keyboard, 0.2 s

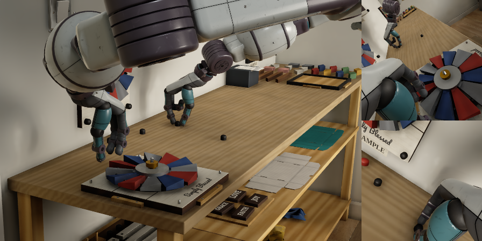R 1 510 1866, -3 100 1, -88 -4 47, 3, tips 21 40 153, 24 73 155, 9 55 89. L -163 437 1313, 0 100 0, -42 0 -91, 38, tips 21 -28 153, 34 -87 155, 9 -87 155. Base. Camera 531, 1 27 96, 100 -2 0

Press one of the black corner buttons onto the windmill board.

R> x3 middle 0 0 -1 L> x1
